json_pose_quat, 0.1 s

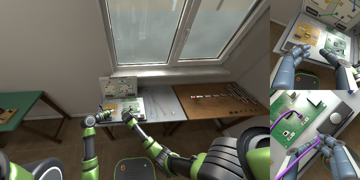R 520 12 813, 28 -30 -91, -68 -74 4, 0, tips 0 -1 141, 12 15 149, -12 -2 142. L 513 191 954, 62 -5 -78, 21 -95 23, 23, tips 0 20 145, 12 -20 147, -12 -20 147. Base. Camera 111 -5 1668, 67 -5 -74, -7 -100 0
{"right": {"position": [0.520, 0.012, 0.813], "rotation": [0.091, 0.913, -0.351, 0.188], "gripper": 0.000, "thumb": [0.000, -0.001, 0.141], "index": [0.012, 0.015, 0.149], "middle": [-0.012, -0.002, 0.142]}, "left": {"position": [0.513, 0.191, 0.954], "rotation": [0.077, 0.934, 0.141, 0.320], "gripper": 0.023, "thumb": [0.000, 0.020, 0.145], "index": [0.012, -0.020, 0.147], "middle": [-0.012, -0.020, 0.147]}, "base": [0.000, 0.000, 0.000]}

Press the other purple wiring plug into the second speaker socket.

{"right": {"position": [0.519, 0.012, 0.823], "rotation": [0.090, 0.913, -0.352, 0.186], "thumb": [0.000, 0.020, 0.126], "index": [0.012, -0.018, 0.132], "middle": [-0.012, -0.014, 0.134]}, "left": {"position": [0.512, 0.191, 0.955], "thumb": [0.000, 0.021, 0.145], "index": [0.012, -0.021, 0.147]}}
